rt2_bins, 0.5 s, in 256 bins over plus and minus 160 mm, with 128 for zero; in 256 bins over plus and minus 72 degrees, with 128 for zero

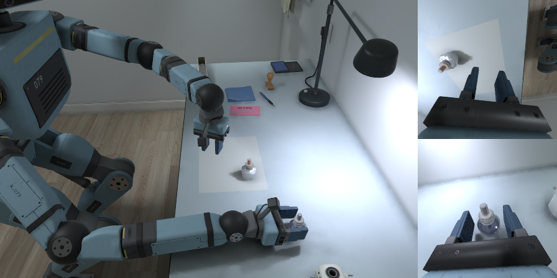R 871 -416 42, 98 14 -16, 14 -99 0, 58. L 655 -181 122, 0 0 -100, -91 41 0, 34. Camera 664 -948 739, -2 79 -61, 100 -1 -4

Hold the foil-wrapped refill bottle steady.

0 98 128 141 132 131 127 59 133 136 124 113 118 143 134
